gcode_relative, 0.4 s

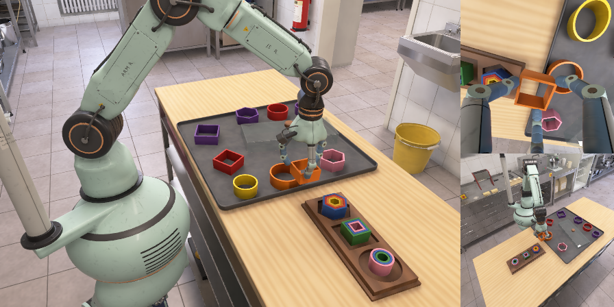R -399 -377 111, 2 0 -100, 76 -65 1, 67, tips 0 -41 146, 36 21 146, -36 21 146. Base. Camera -838 340 705, 58 -59 -56, -72 -70 -1

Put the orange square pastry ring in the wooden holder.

G91 G1 X-108.3 Y28.0 Z-0.8 A-0.1 B0.0 C-0.4 S51.9
